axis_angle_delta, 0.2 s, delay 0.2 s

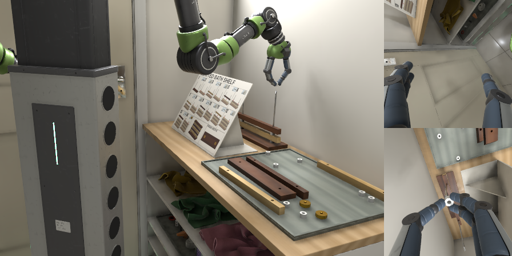R 486 -499 264, 0 0 -100, -50 87 1, 6, tips 0 -13 145, 12 12 147, -12 8 146. L 238 193 66, 75 -13 -64, -63 11 -77, 126, tips 0 75 145, 12 -74 147, -12 -74 147. Base. Camera -929 -583 475, 92 27 -28, 29 -96 2

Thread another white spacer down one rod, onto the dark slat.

right position: 0.7 -0.1 0.3; rotation: 0.20 -0.70 0.69 0.3; gripper: 0.0; thumb: 0.0 0.8 -0.3; index: 0.0 -0.9 -0.3; middle: 0.0 -0.4 -0.2
left position: 0.0 0.0 0.0; rotation: -0.14 -0.99 -0.01 0.1; thumb: 0.0 0.0 0.0; index: 0.0 0.0 0.0; middle: 0.0 0.0 0.0
base: 0.0 0.0 0.0
